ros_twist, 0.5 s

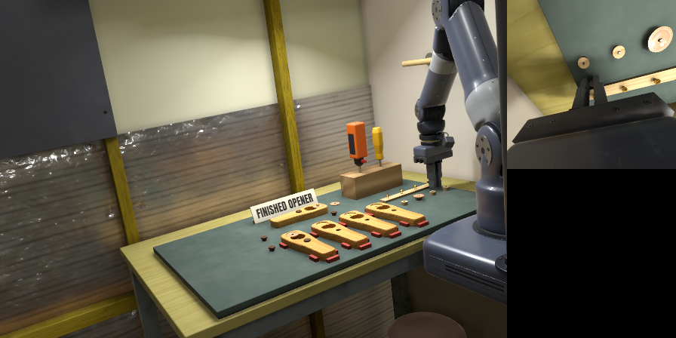R 443 -187 33, 0 1 -100, -1 100 1, 11. Base. Camera -534 847 437, 89 -41 -20, -44 -88 -15

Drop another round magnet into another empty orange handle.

twist: {linear: {x: 0.001, y: 0.002, z: 0.031}, angular: {x: 0.00, y: 0.00, z: 0.00}}
gripper: {position: 0.008}
cmd_vel: {linear: {x: 0.000, y: 0.000}, angular: {z: 0.000}}
